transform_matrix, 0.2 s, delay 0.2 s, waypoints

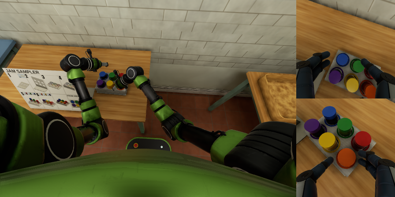R 521 226 89, 40 36 -84, 71 -70 4, 59, tips 0 -39 146, 12 38 146, -12 38 147. L 597 360 172, 52 14 -84, 26 -97 0, 75, tips 0 47 146, 12 -46 146, -12 -46 146. Base. Camera 94 5 821, 41 2 -91, 6 -100 0
right matrix: 0.581 0.709 0.399 0.521 0.614 -0.704 0.357 0.226 0.534 0.038 -0.845 0.089; gripper: 0.059; thumb: 0.000 -0.039 0.146; index: 0.012 0.038 0.146; middle: -0.012 0.038 0.147
left matrix: 0.811 0.261 0.523 0.597 0.219 -0.965 0.143 0.360 0.542 -0.002 -0.840 0.172; gripper: 0.075; thumb: 0.000 0.047 0.146; index: 0.012 -0.046 0.146; middle: -0.012 -0.046 0.146
base: 0.000 0.000 0.000

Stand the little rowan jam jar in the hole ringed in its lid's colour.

right matrix: 0.582 0.709 0.399 0.482 0.614 -0.704 0.356 0.194 0.534 0.038 -0.845 0.159; gripper: 0.073; thumb: 0.000 -0.045 0.146; index: 0.012 0.045 0.146; middle: -0.012 0.045 0.147
left matrix: 0.811 0.262 0.523 0.597 0.219 -0.965 0.143 0.360 0.542 -0.002 -0.840 0.230; gripper: 0.076
